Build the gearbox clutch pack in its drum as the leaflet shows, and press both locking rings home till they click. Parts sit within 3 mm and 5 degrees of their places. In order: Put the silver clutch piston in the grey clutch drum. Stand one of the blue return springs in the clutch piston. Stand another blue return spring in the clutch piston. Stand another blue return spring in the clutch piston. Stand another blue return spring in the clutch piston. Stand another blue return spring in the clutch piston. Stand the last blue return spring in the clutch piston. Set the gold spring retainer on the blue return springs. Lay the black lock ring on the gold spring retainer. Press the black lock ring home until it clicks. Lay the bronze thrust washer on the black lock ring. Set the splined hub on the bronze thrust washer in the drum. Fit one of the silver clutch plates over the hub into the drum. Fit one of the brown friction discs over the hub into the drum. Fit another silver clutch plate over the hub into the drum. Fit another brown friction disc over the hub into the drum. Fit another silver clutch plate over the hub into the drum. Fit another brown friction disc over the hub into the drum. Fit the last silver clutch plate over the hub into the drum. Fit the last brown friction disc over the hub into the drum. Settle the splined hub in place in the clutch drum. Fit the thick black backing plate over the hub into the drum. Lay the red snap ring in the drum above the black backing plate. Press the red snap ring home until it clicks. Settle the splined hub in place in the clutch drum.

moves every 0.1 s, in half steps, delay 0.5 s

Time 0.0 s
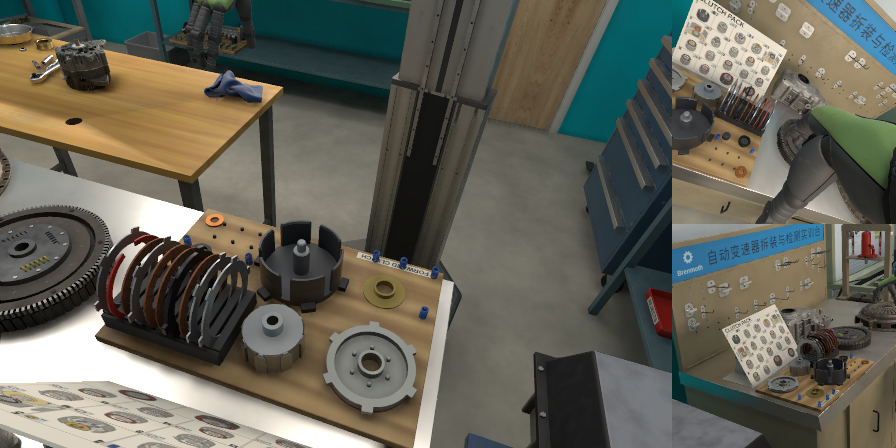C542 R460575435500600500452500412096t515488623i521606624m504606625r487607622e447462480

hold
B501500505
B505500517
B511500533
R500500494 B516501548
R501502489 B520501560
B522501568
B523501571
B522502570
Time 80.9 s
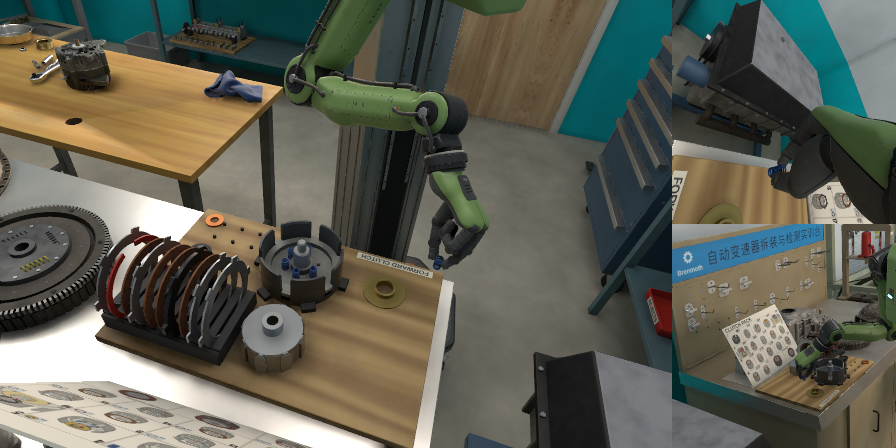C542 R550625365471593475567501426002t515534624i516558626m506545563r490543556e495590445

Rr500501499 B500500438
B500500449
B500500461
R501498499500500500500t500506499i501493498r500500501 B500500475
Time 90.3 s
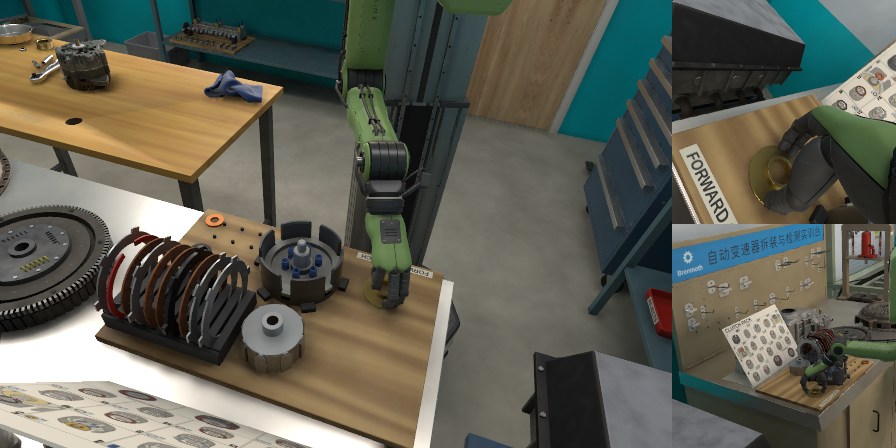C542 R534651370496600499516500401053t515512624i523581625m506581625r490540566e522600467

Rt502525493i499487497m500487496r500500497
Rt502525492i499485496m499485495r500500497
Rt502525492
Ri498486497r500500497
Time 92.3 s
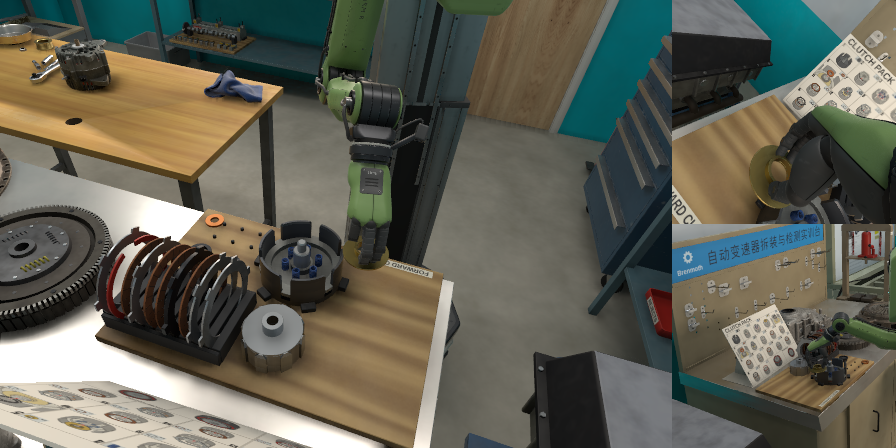C542 R521627371496600502497502400031t515523624i523570625m506570625r490543556e510599464

hold
R500498500
B500500499
B500500490
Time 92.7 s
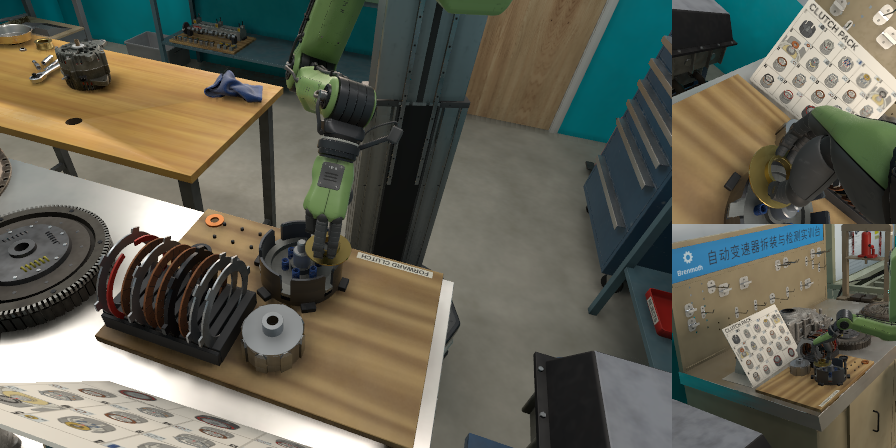C542 R506628373496600501477500403031t515523624i524570625m506570625r490543555e494595465

Rt500517496i499492498 B500500474
B500500463
R499498502500500500500 B500500465
B500500480
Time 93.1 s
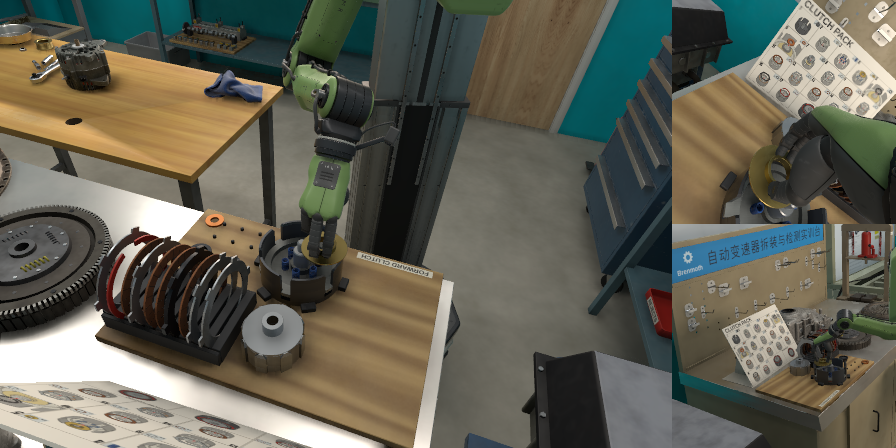C542 R506627373496600501476500403031t515523624i524570625m506570625r490543555e492594466

R503500500
R504500498
hold
hold
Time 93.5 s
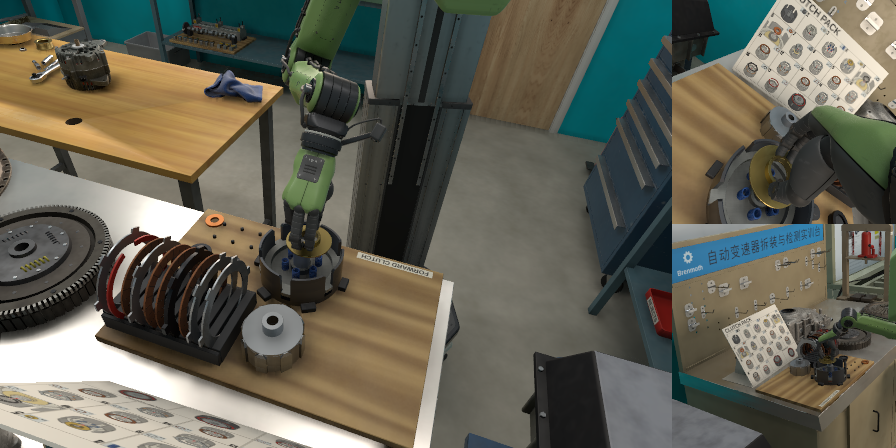C542 R498627378496600501469500405031t514523624i524569625m506570625r490543555e491594470

hold
R500516500500502497500
R502532497501504496500
R503538500501502496500
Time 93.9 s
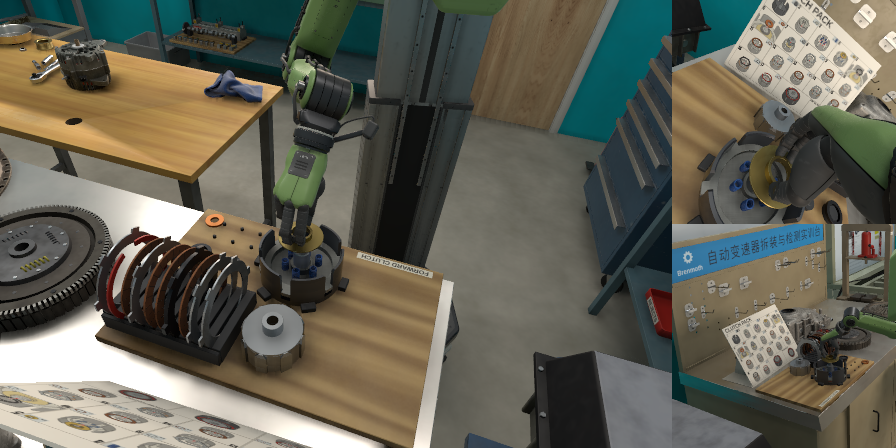C542 R496627379496600502466500406031t514523624i524569625m506570625r490543555e491594473

R503534500500498497500
R500530503500496500500
R499524502500496500500
R500524500
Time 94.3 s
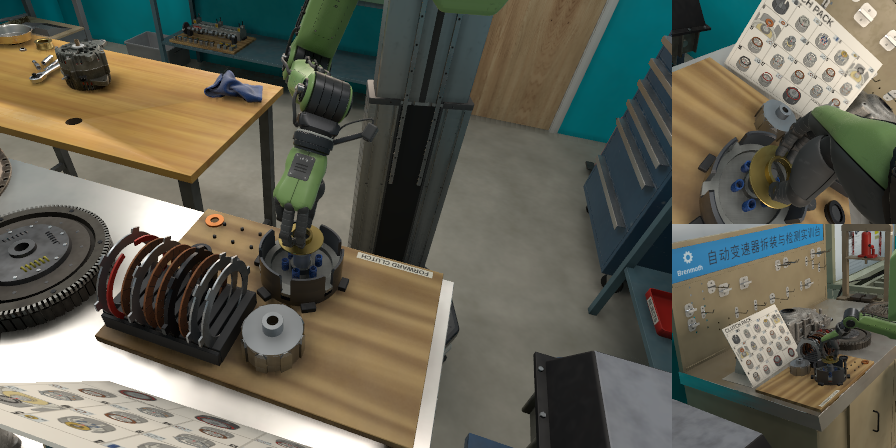C542 R496631379498600502465501406031t514523624i524569625m506570625r490543555e492595473

R500524500500498500500t502517496
R500514500
hold
Rt502519495i499492498
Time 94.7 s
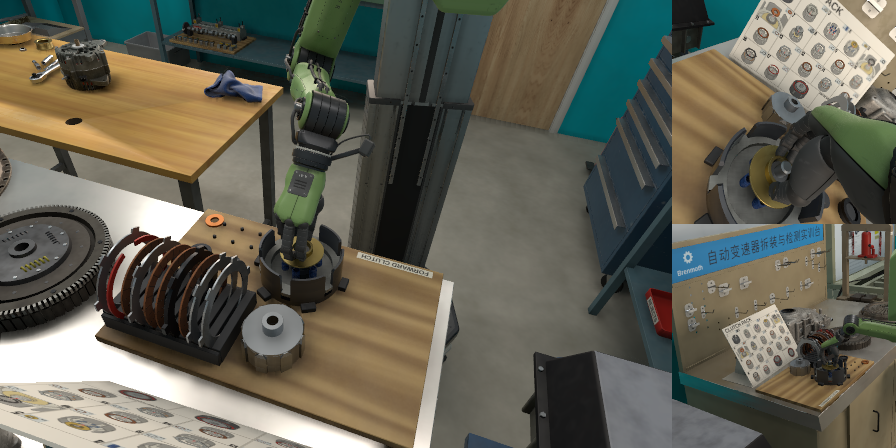C542 R496637379499600502467501406031t514523624i524569625m506570625r490543555e494595474

hold
R502504501t502515496i499493498m500493498
Rt501505499i500498499m500498499
Rt500499500i500501500m500501500
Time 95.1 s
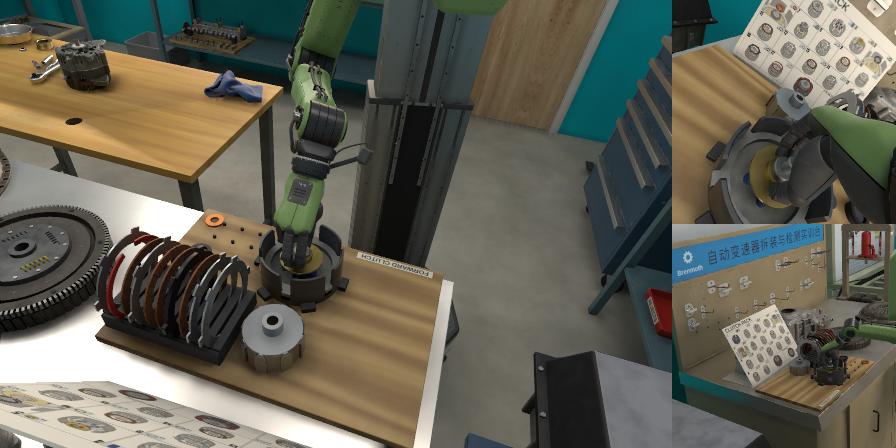C542 R496640379499600501468501405031t514523624i523569625m506570625r490543555e494595475

R500502500t500498500i500502500m500502500
Rt500497500i500503500m500503500
Rt500496500i500505500m500504500
Rt501491500i500510501m500508500r500498504
Rt501491500i500511501r500499505
Rt501494500i500511500r500500506
Rt500499500i500508500m501501500r500499506
R500498500t500502500
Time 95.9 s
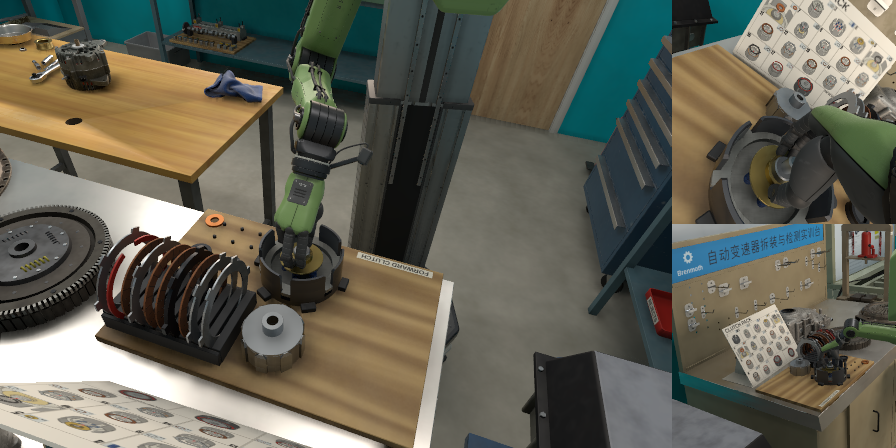C542 R496640379499600501468501405038t514520624i524572625m506574625r490543555e494595475

R500474500502502501500r500498504
R498446499502506501500i500498500
R484438501502516501500i500496500
R468450504503522500500i500495500
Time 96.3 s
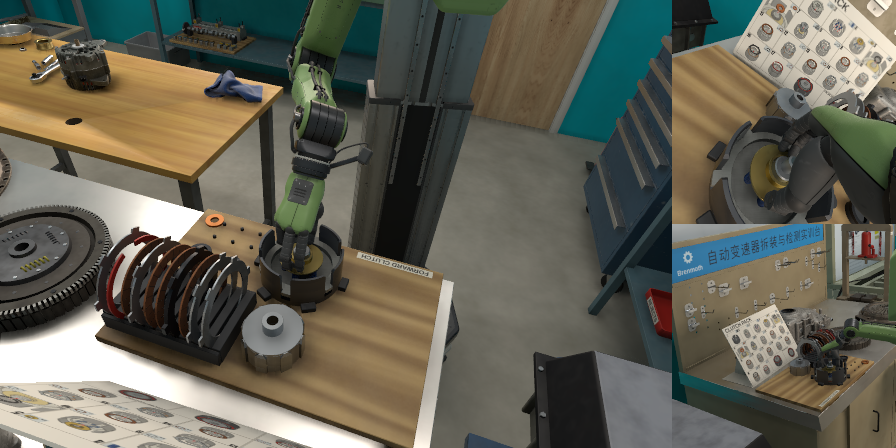C542 R496640379499600501468501405054t515512624i523582625m506580625r490542561e494595475

R452474505503530500500
R442496506504534498500
R438506508504536498500
R438506508503538500500
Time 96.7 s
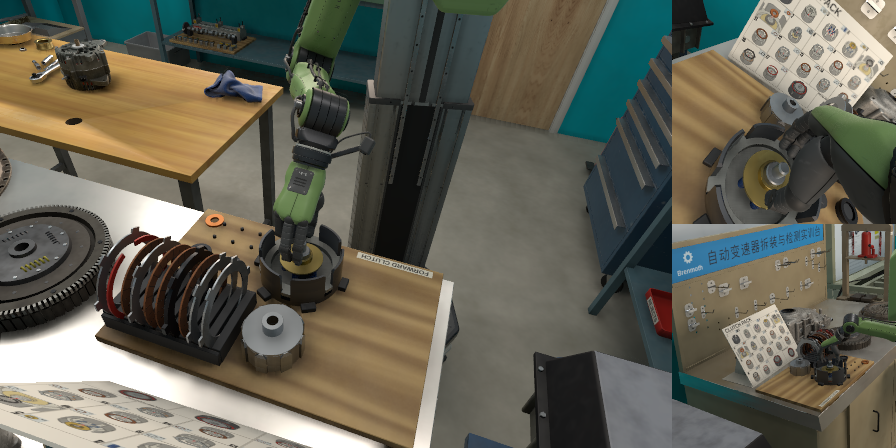C542 R496633379499600502465501406053t515514624i523584625m507580625r490540566e493595474

R440504509500538500500
R441506507497538500500
R441506510497538500500
R443506508497538500500
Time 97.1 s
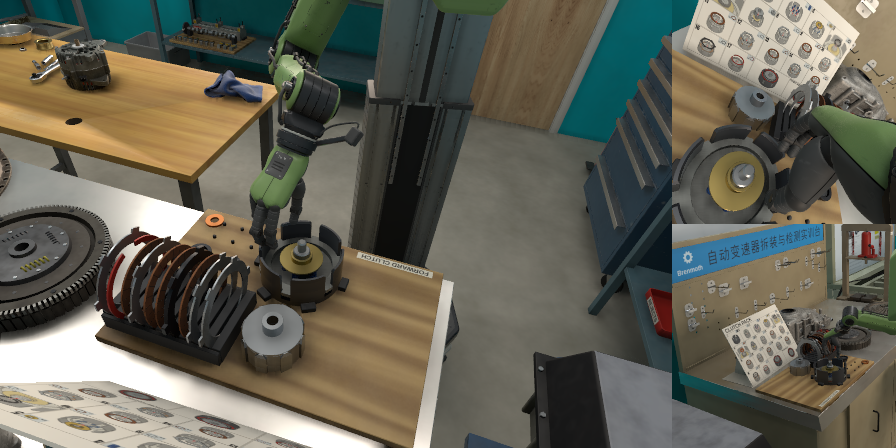C542 R484629380501600505442504419051t515514624i523580625m507580625r490540566e483591471

R444504510496536502500
R444504510494536501500
R444504510493536503500
R447504509493536503500
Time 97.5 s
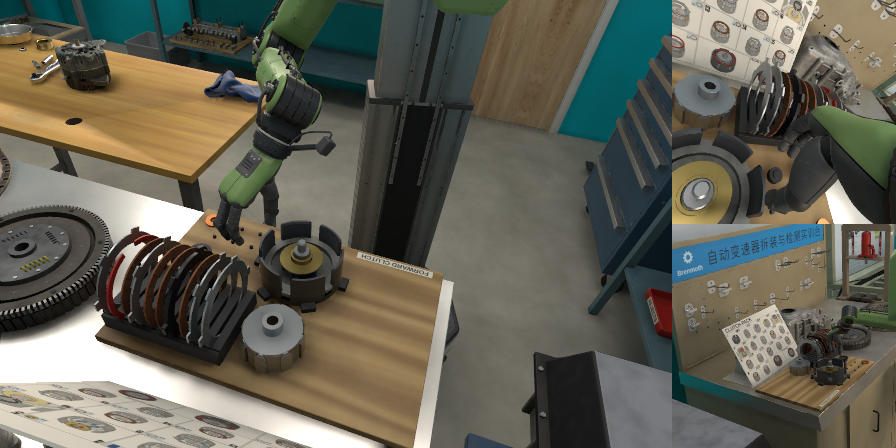C542 R473630382502600504424504436051t515514624i523580625m507580625r490540566e477588470

R447506509492536501500
R450508509492536501500
R461522507493528500500
R472534505495520497500
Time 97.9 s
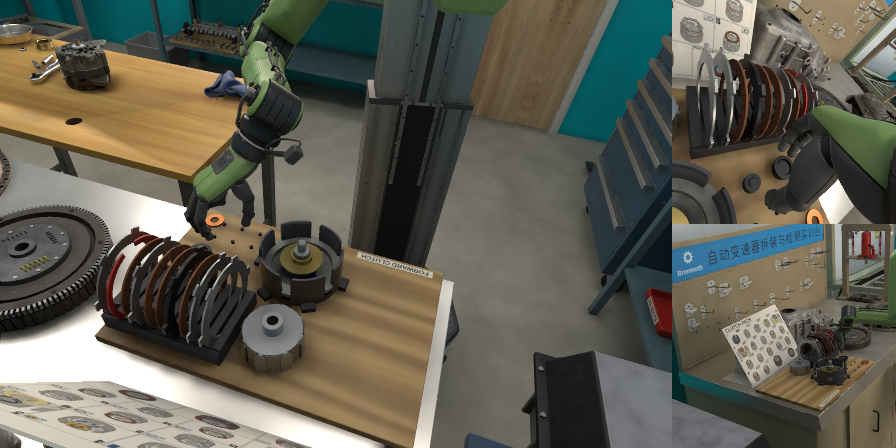C542 R461632384502600500409502459051t515514624i523580625m507580625r490540566e471584468

R486526502
R496508502500504500500
hold
R502498501500500500500
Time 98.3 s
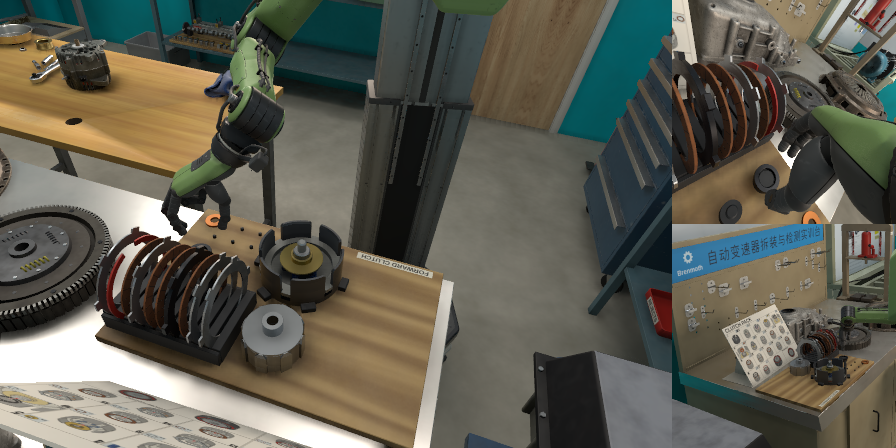C542 R450634385500600493401499484051t515514624i523580625m507580625r490540566e467582467

R500500500
hold
R500508500500492500500t500496500i500504500m500503500
R501520498500482500500
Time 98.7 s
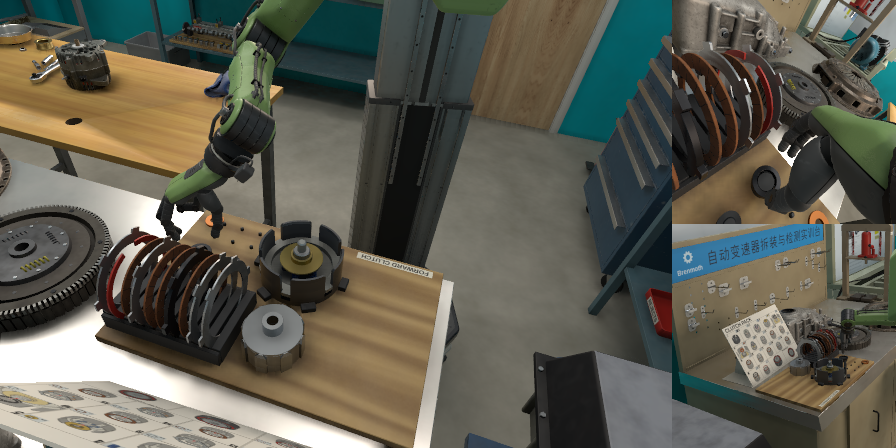C542 R448638386501600492400500491051t515514624i523580625m507580625r490540566e468582466

R498534499500472500500t500497500i500503500
R498542499497466500500
R500542500497466500500
R500536500500472500500
R501526498500482500500
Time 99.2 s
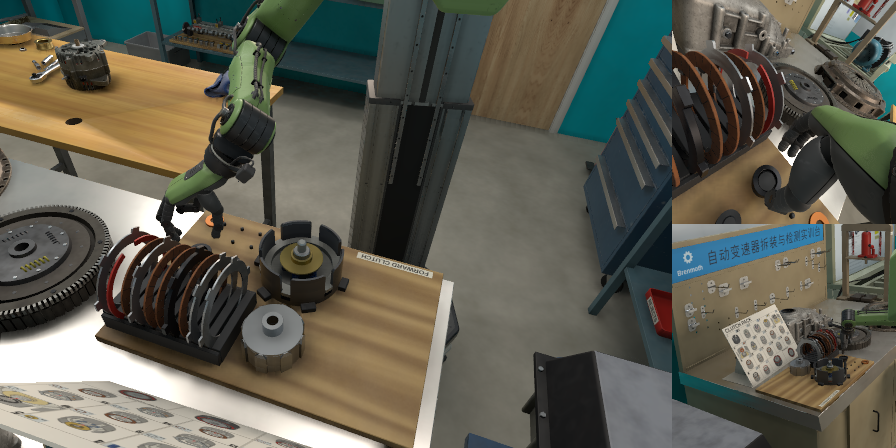C542 R448640386502600492401500484056t515511624i523583625m507582625r490540566e468582468

R501512498
hold
hold
Rt500505500i500496500m500496500
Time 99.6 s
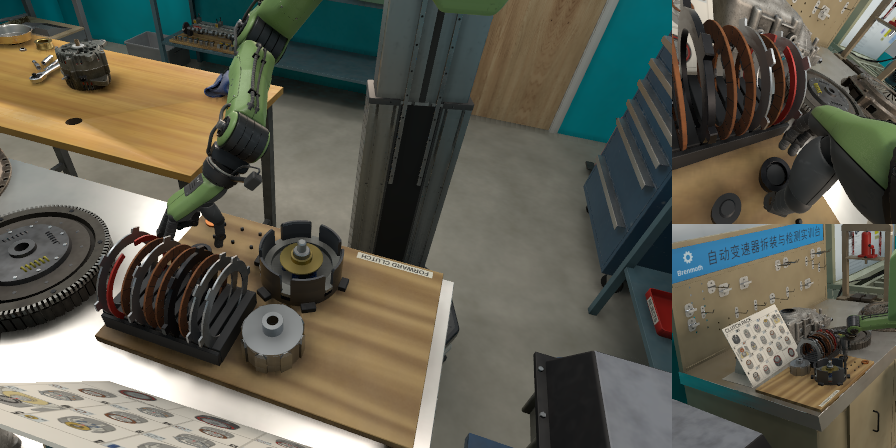C542 R448648385503600492407500464057t515511624i523583625m507583625r490540566e468582471

Rt500512500i500488500m500489500
Rt500508500i500496500m500497500r500500499
Rt500502500i500498500m500498500r500501500
Rt501500500i500499500m500499500
Rt501512498i500492499m499492499r500500499
Rt502523495i499487498m499488497r500500497
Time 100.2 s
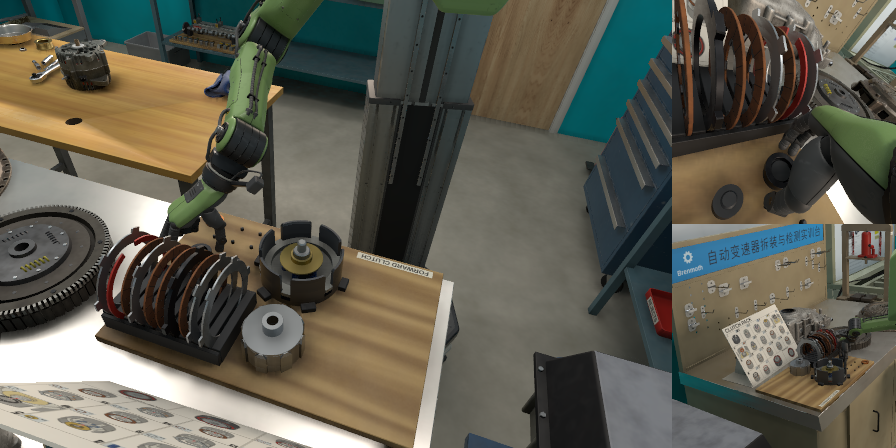C542 R448650385504600492409500459056t515511624i523583625m507582625r490540566e469582472

Rt502528492i499486497m499487496
Rr500500497
Rt502528492i498485497m500486496r500500497
hold
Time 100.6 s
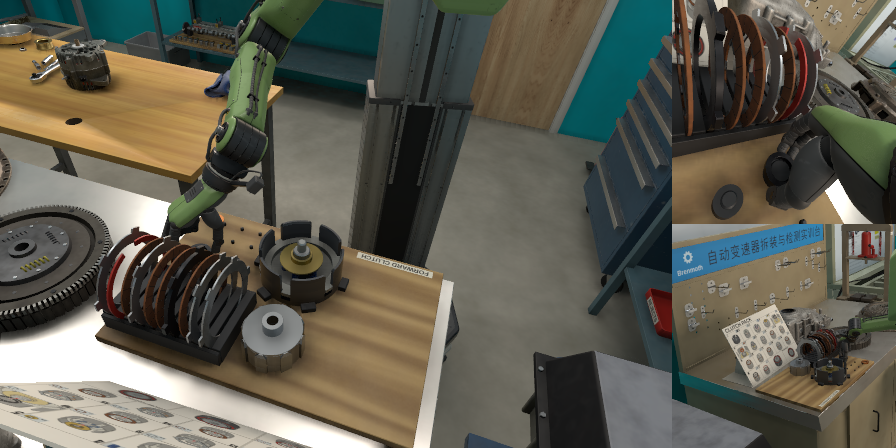C542 R448650385504600492409500459043t515518624i524575625m507576625r490541566e469582472

Rt502527492r500500497
Rt501525493i499487497m500487496
R500498500500502500500t501522495i499489498m500490497r500501497
R500486500500508500500t501520496i499490498
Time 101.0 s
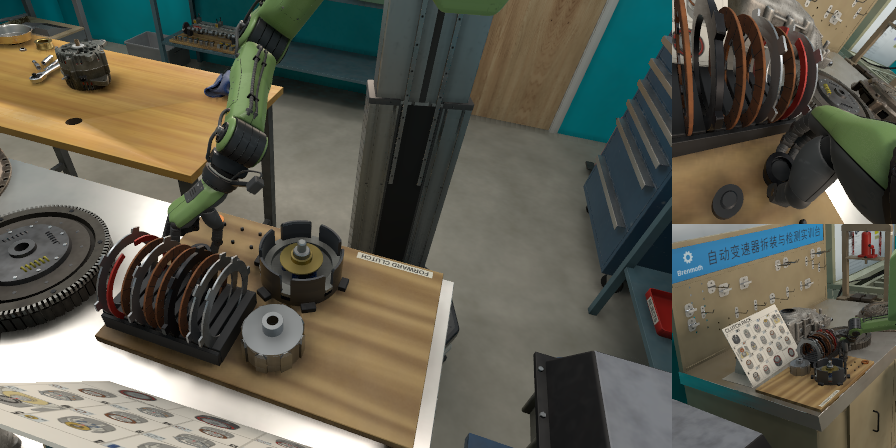C542 R448650385504600492409500459037t516521624i524573625m506574625r490541562e469582472

R503472500500514500500t501518496i499491498m500491498r500501498
R510452497500510503500t501516496i499492498m500492498r500501498
R521438498503500507500t501515497i499493499m500493499
R542448496505486503500t501516497i499492499m500492498r500501499
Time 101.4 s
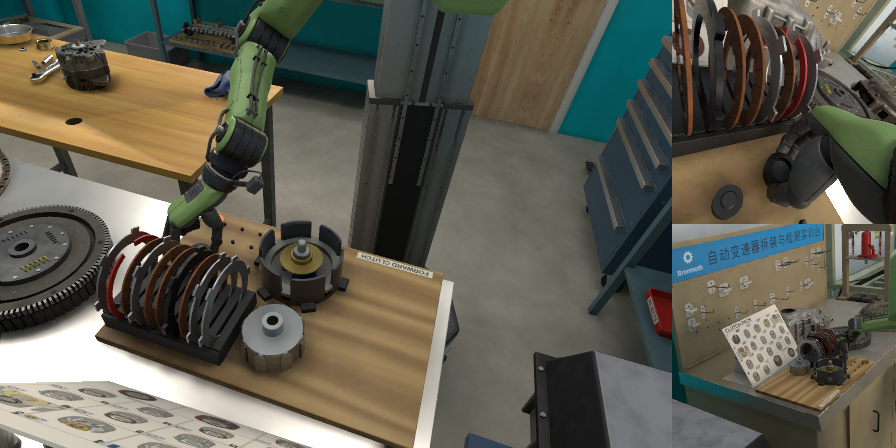C542 R448650385504600492409500459037t515520624i524572625m506573625r490541559e469582472

R560466491504472501500t502521495i498490498m500490497
R571476489506466499500t502522495i498489498m500489497
R576478490506464499500t502521496m500490497
R580478488504464498500t502520496i499490498
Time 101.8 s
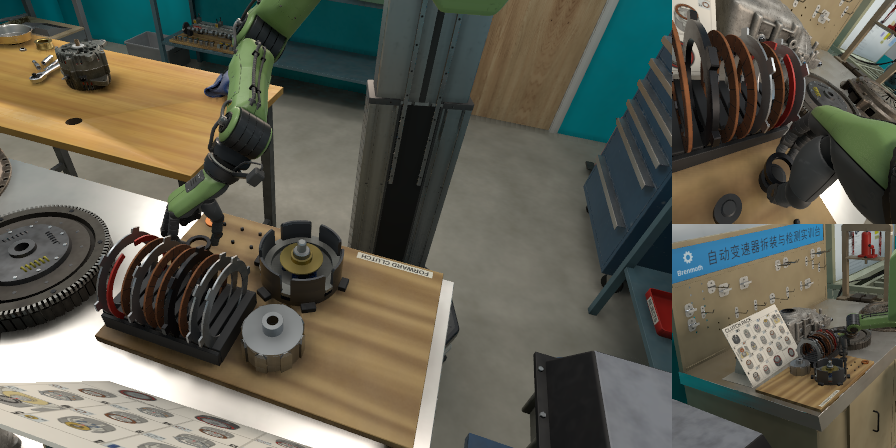C542 R449643385502600492406499465038t515520624i524573625m506573625r490542556e467581471

R581476489501464498500
R582474487500464497500t501518496i499491498m500491497
R586474489500464497500t501517496
R587474488497466498500t501516497i499492499m500492498
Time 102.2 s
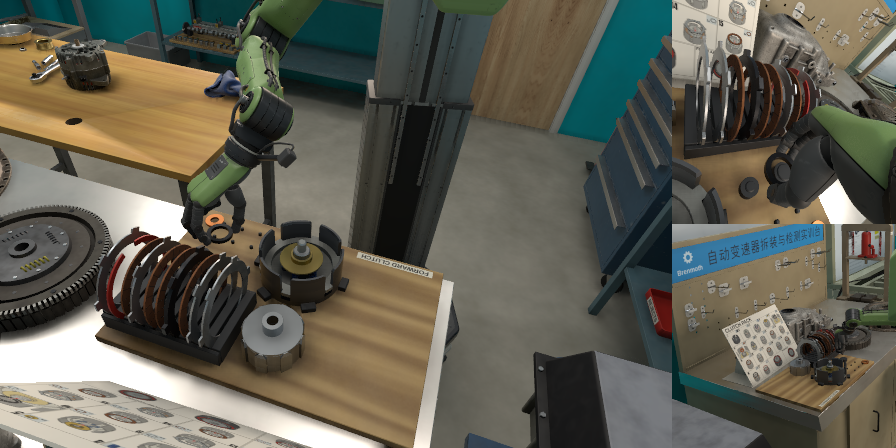C542 R461635383502600496415499448038t515520624i523573626m506573625r490543556e468582472

R584478488495468497500i499492498
R567500491495474497500t501517496
R545520495496482495500t501516497
R524522497t501517496
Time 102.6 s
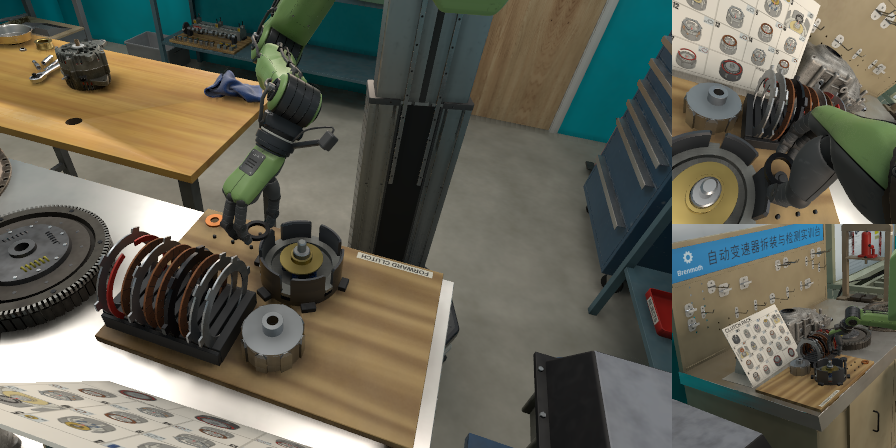C542 R478629381504600497432501427038t515520624i524573626m506573625r490543556e476587473

Rt502520495i499491498m500491497
Ri499490498m500490497
Rt502521495
R502502501500498500500t502522495i498489498m500489497
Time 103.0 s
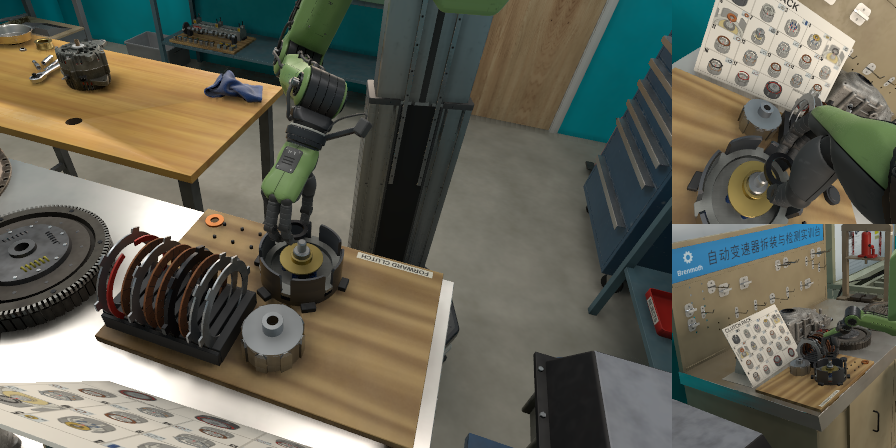C542 R494627379506600496449500414038t515520624i524573625m506573625r490543556e487592474

R503512502499494502500
R503524502498488503500t502521495
R502532504498490503500
R500536503499494502500
R500532500500496500500
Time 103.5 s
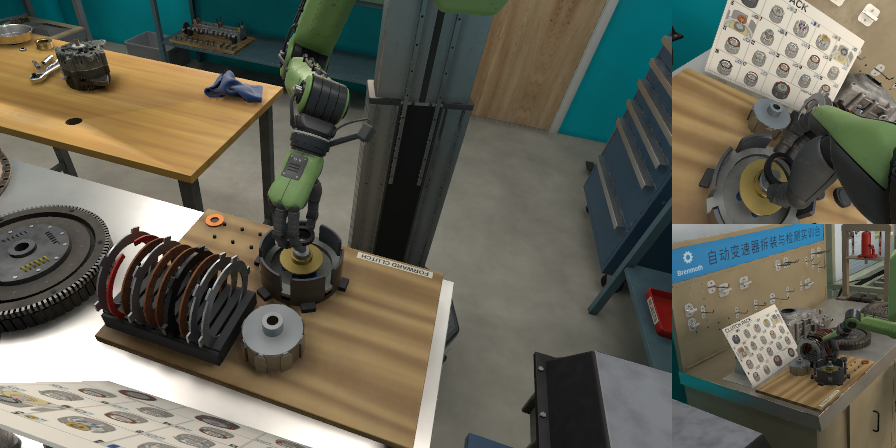C542 R496629378508600495451500413038t515520624i524573625m507573625r490543556e490594475

R501524498500496500500t502520496i499490498m499490497
hold
R502504501
hold
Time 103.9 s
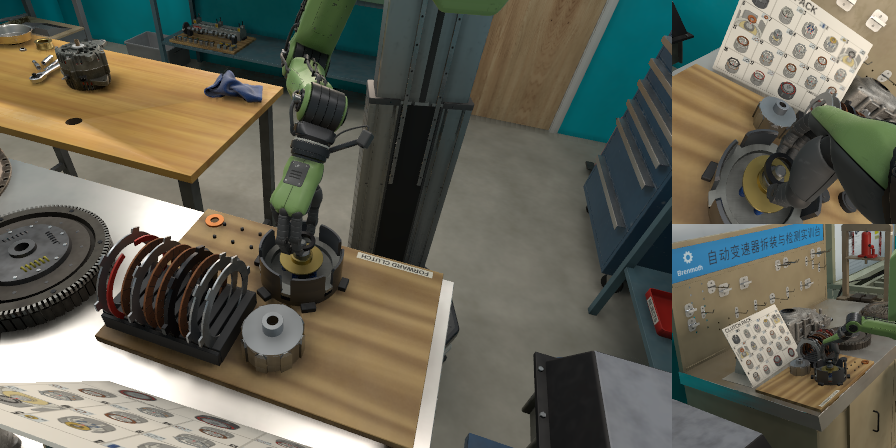C542 R496635379506600495457498410038t515520624i523573625m507573625r490543556e491594477

hold
Rt501509498i500495499m500495499
Rt500499500i500499500m500499500
Rt500498500i500501500m500501500
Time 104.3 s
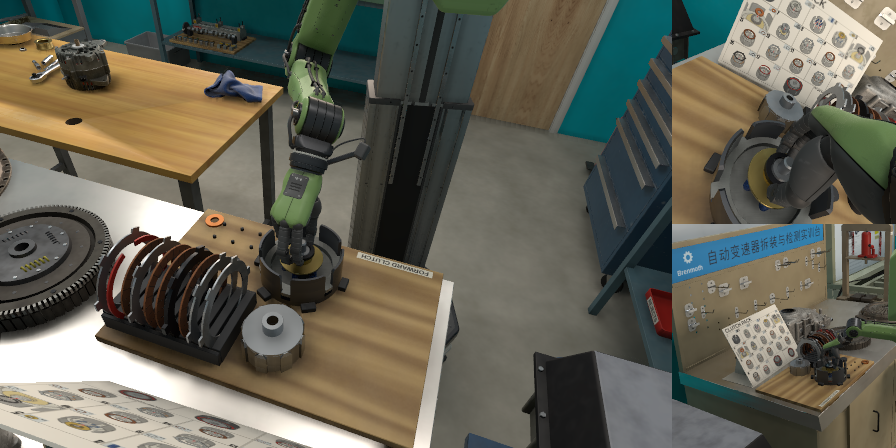C542 R496639379506600495459498409038t515520624i523573625m506573625r490543556e492594477

Rt500497500i500503500m500502500
Rt500497500i500504500m500504500
Rt500496500i500504500m500504500r500499502
Rr500499505
Rt500499500m500501500r500499505
